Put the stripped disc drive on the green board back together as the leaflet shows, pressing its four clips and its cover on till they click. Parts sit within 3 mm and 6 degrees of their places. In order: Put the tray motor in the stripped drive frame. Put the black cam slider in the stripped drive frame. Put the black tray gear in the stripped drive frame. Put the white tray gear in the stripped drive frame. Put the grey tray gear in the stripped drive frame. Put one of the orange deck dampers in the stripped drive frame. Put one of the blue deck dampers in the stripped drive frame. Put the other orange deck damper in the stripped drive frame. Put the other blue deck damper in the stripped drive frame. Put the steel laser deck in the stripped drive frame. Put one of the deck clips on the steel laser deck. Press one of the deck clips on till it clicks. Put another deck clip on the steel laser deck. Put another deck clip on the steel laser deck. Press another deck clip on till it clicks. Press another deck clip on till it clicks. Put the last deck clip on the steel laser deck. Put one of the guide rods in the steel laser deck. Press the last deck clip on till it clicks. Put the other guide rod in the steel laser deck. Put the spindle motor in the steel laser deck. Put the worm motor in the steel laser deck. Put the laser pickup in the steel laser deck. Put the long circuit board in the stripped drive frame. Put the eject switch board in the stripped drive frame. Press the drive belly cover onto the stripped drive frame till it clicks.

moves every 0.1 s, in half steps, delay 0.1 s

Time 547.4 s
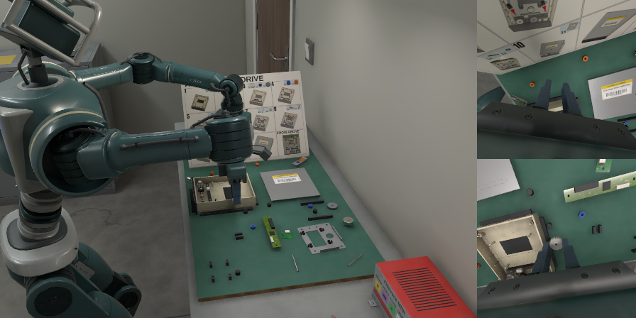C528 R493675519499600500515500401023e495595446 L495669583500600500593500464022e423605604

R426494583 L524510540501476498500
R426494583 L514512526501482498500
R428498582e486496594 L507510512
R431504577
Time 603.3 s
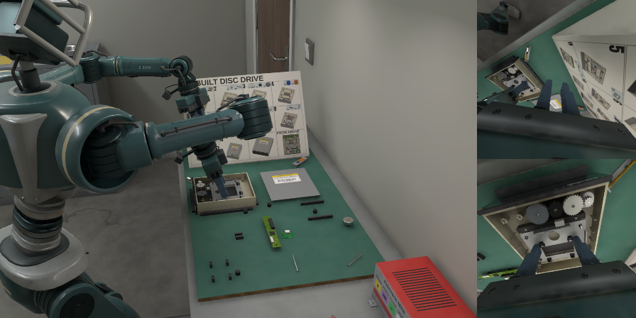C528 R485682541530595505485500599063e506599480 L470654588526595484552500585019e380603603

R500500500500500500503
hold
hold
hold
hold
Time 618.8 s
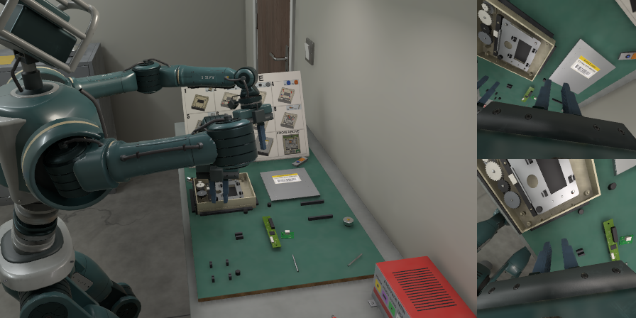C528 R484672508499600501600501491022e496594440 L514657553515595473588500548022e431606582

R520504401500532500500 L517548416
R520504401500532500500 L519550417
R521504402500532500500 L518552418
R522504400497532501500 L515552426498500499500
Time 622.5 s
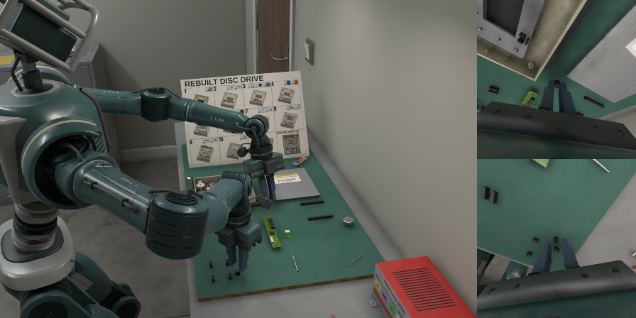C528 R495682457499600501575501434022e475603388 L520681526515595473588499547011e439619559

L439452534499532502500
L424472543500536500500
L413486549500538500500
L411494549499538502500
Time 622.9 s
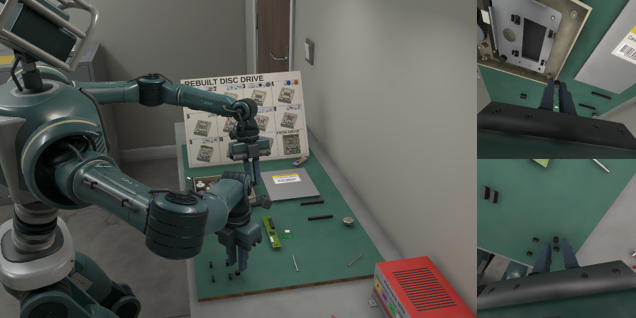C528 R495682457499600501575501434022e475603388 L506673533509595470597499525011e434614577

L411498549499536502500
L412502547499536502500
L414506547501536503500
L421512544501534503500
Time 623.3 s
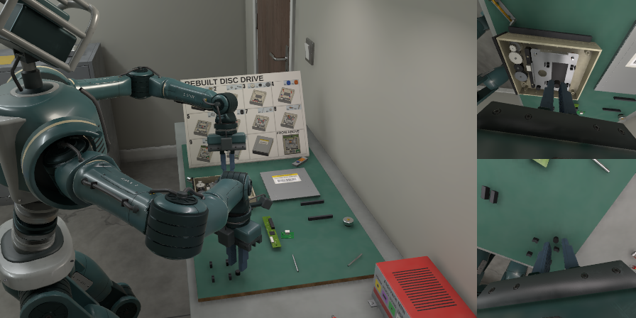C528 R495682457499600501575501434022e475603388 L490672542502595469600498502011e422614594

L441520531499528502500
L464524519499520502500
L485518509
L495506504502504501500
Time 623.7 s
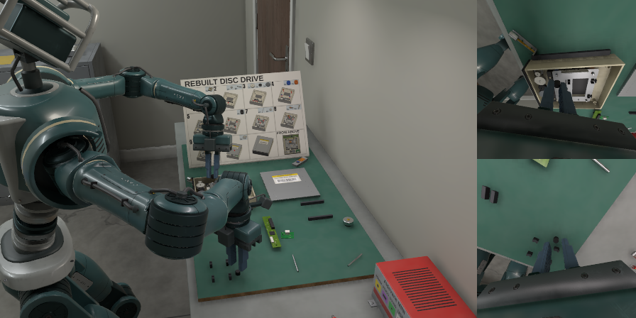C528 R495682457499600501575501434022e475603388 L478675549495595469598499482011e414616601

hold
hold
hold
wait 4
R497512501 L501506498498500499500
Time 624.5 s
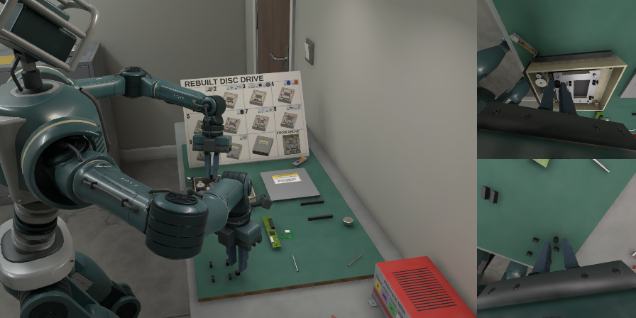C528 R495682457499600501575501434022e475603388 L477676550494595470598500480011e414616602

R497524501 L502512497
R497530501 L501516498
R498526499 L500516500
R498514499501500498500 L499514502
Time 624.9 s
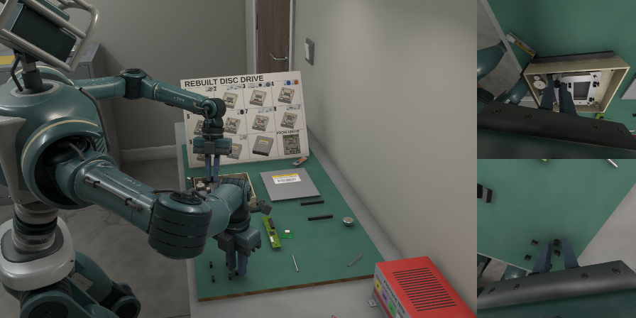C528 R495687457499600501575501434022e476603389 L477679549494595469598499480011e414617601

R500504500 L499510502
L500510500
L500514500
L500512500
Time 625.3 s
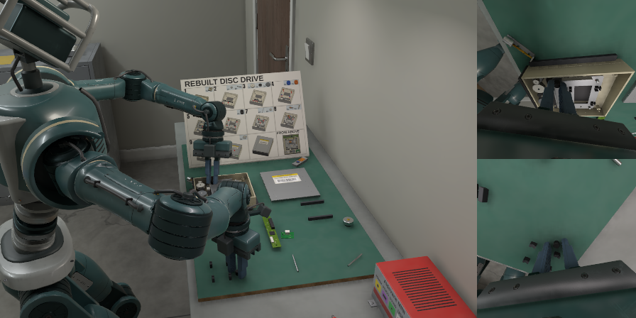C528 R495688457500600501575501434022e477604390 L477681549494595469598499480011e414618601

L500510500
L500506500
L500502500
L500500500
hold
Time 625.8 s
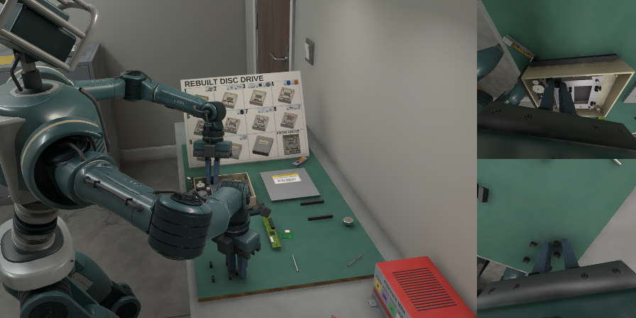C528 R495688457500600501575501434022e477604390 L477681549495595469598499480011e414619601

hold
R500500500500500500485 L500500500500500500510
L500500500500500500504
hold
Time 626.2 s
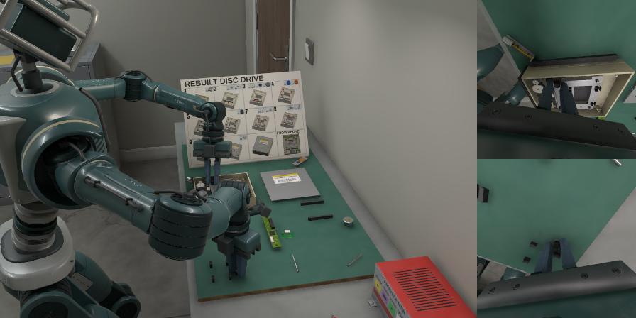C528 R495688457500600501575501434017e477604390 L477681549494595469598499480015e414619601

hold
hold
hold
R500500500500500500504
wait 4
L500486500
L500472500
L501476496
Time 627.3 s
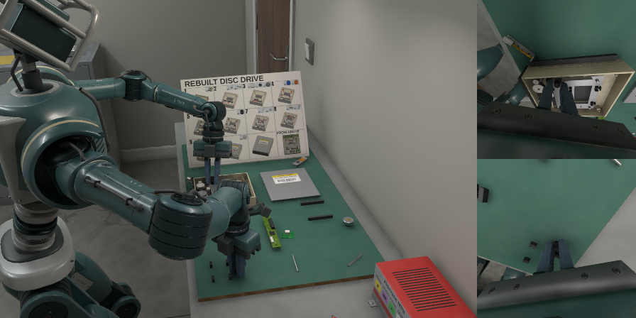C528 R495688457500600501575501434011e477604390 L477680549494595469598499480015e414618601

L498492492
hold
hold
L500502500
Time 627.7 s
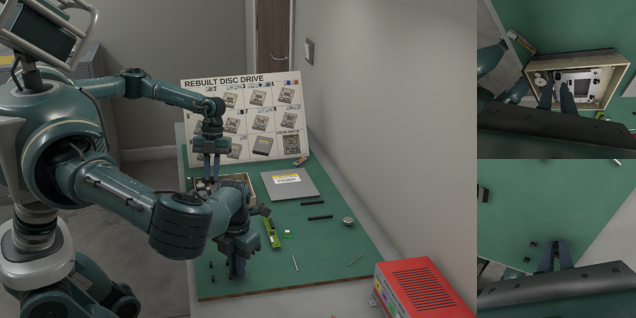C528 R495688457500600501575501434011e477604390 L477677548495595469598499480015e414617601

L500502500500500500485
hold
hold
hold
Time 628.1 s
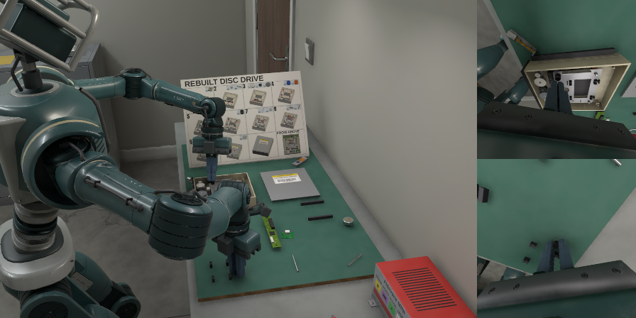C528 R495688457500600501575501434011e477604390 L477677548495595469598499480000e414617601

L500504500
L500512500
L500514500
L500508500
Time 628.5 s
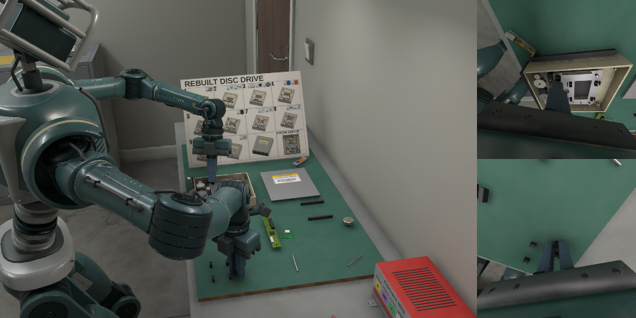C528 R495688457500600501575501434011e477604390 L477678548495595469598499480000e414618601

hold
hold
L498514499
L498522499
L499530497
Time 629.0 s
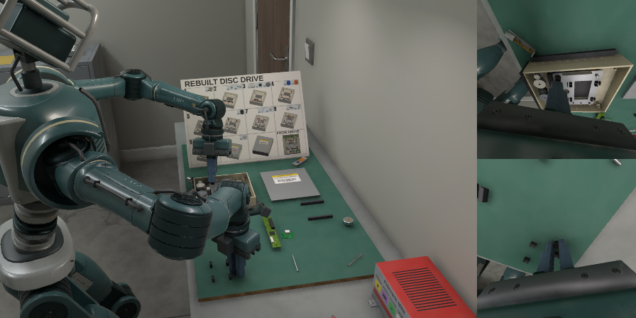C528 R495688457500600501575501434011e477604390 L477679548495595469598499480000e414618601

L499536497
R502502501
hold
L500534500
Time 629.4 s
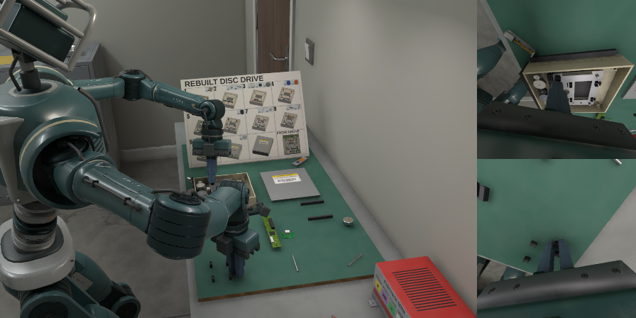C528 R494688457500600501575501434011e477604390 L477679548495595469598498480000e414618601

L501534503
hold
hold
R503488502 L501520503
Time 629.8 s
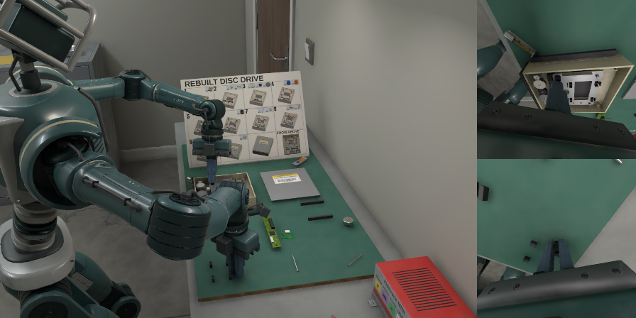C528 R494688457500600501575501434011e477604390 L477679548495595469598499480000e414618601

R504476505 L501506503
R504464524 L501490503e501486503
R503460550 L497472501503498499500
R505466577 L479458496509488497500
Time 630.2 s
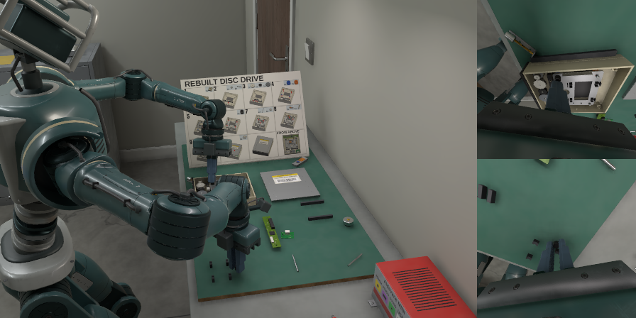C528 R495685457500600501575501434011e477603390 L477679548494595469598500480000e414617601

R504480593 L454456489519478496522
R503488602 L436468485525472498500
R503492605 L427482481524472499500
R504492603 L424494481524472499500
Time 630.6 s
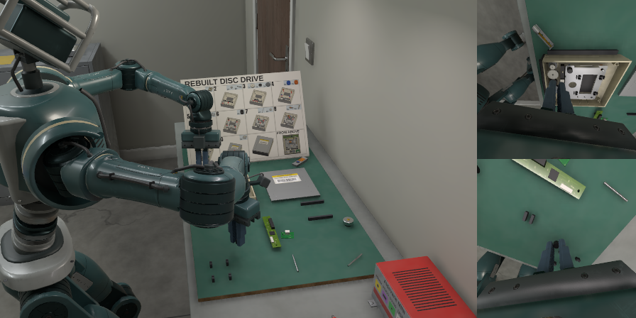C528 R495678474500600501575500434011e488599406 L471671547499597478600499491006e411610605

R504492603 L427500483525474502500
R504490603 L445508486519478503500
R504492603 L463514490513484502500
R503492602 L483510496506492502500
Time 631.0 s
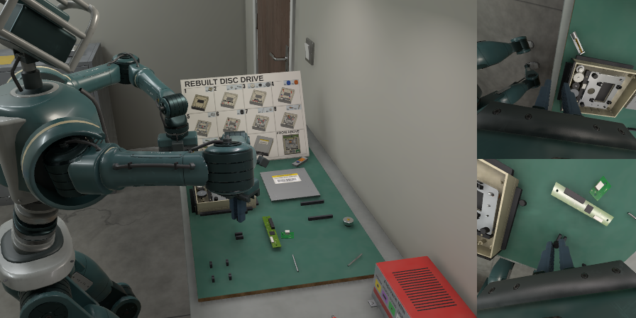C528 R496676498500600501575500434011e495599427 L454670543501600497599499511022e410605605

R503492602e506500597
R505494599e500502595
R505500591e494504589 L500500500500500500500
R503510572
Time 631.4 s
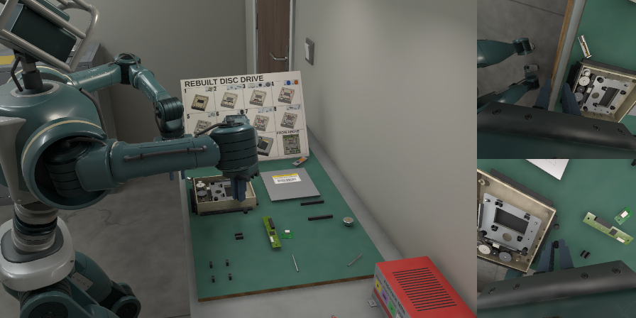C528 R497675520500600500575500434011e497599447 L452671542501600500599499515022e411605605

R502516549
R502512523
hold
R500500500
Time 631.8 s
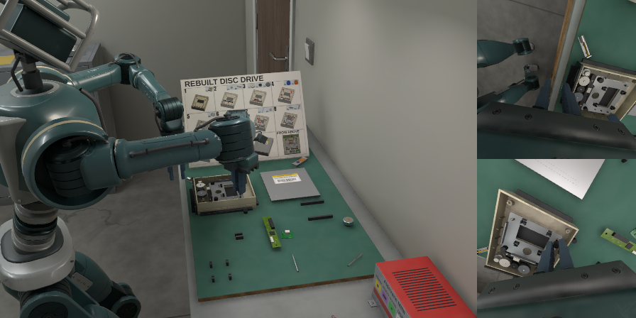C528 R497677531500600501575501434011e495601459 L452671542501600500599499515022e411606605

hold
L500502500
hold
hold
hold
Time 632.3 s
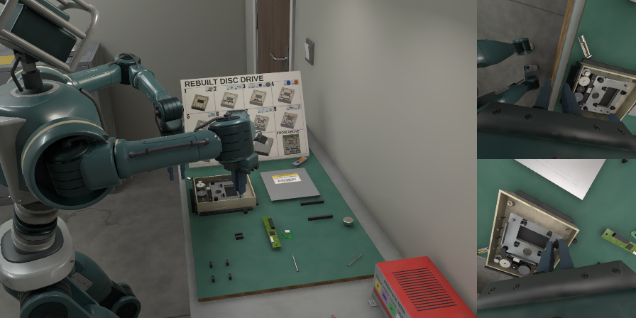C528 R497677531500600501575501434011e495601458 L452672542501600500599499515022e411606605

hold
R501506498
R504510498
R503516499
R500516500
R498514499
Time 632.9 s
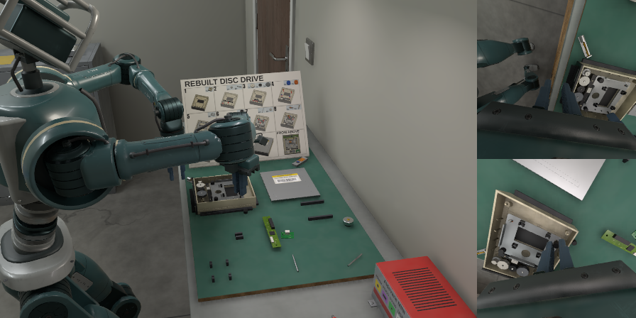C528 R498679531500600501575501434011e495602458 L452672542501600500599499515022e411606605

R498510499
R498512499
R500514500
R500512500
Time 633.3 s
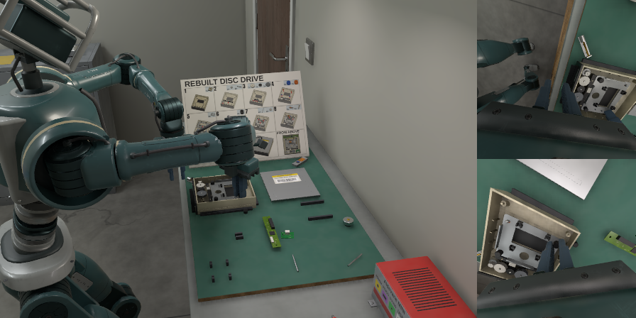C528 R498681530500600501575501434011e495603459 L452672542501600500599499515022e411606605

hold
R500506500
R500502500
R500500500
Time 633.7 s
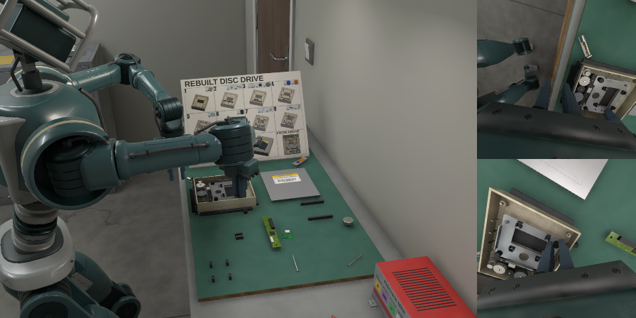C528 R498682531500600501575501434011e495604459 L452672542501600500599499515022e411606605

hold
hold
R500500500499500502510
R500500500499500502503
hold
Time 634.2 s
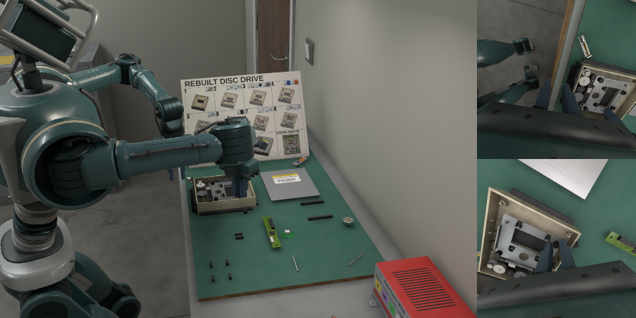C528 R498682531500600501575501434015e495604459 L452672542501600500599499515022e411606605

hold
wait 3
R500486500
R500476500
R500480500
